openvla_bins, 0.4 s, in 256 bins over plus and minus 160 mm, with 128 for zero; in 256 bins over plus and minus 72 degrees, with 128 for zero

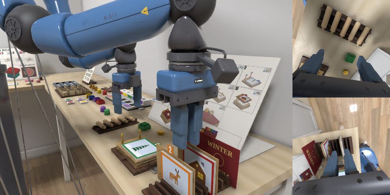R 71 73 381, 2 97 26, -86 15 -49, 19. L -64 32 758, 2 97 26, 64 -21 74, 87. Base. Camera 317, -2 -97 -26

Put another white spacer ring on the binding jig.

128 128 128 128 128 128 52 110 108 211 127 112 123 128 128 128 128
